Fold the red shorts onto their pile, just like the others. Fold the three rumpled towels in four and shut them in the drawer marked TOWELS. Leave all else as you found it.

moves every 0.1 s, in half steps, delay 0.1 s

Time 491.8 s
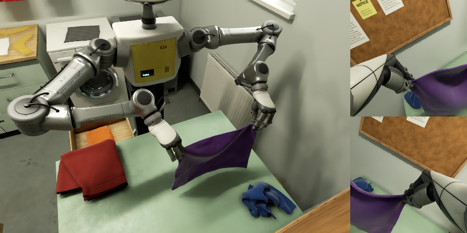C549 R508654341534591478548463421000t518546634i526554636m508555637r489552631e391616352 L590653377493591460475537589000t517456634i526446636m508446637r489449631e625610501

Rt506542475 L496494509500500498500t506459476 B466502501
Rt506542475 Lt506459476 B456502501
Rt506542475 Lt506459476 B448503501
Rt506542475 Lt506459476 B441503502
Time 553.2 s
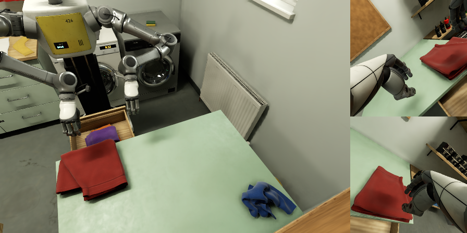C549 R391686390502599486513486402028t515529634i525573636m506573635r488573631e314587410 L450683422505598480479521595032t515473635i525425636m507425636r489425631e492647531

Le442614493
Le430614487
Le417612480
Le409606473
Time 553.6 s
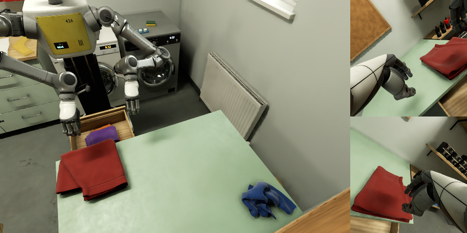C549 R391685390502599486513486402028t515529634i525573636m506573635r488573631e314587410 L450683423504598480479521595032t515473635i525425636m507425636r489425631e481670531

Le430572477
hold
L496496501
hold
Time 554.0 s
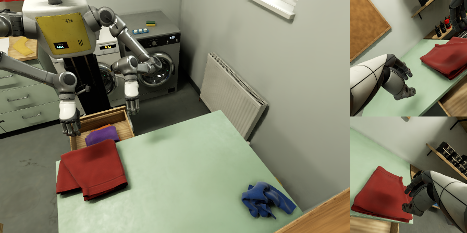C549 R391685389502599486513486402028t515529634i525573636m506573635r488573631e315587410 L450683423505598479478521595032t515473635i525425636m507425636r489425631e468685528

L496498501500500500500
hold
B502503500
L498496500 B505508500
B509514500
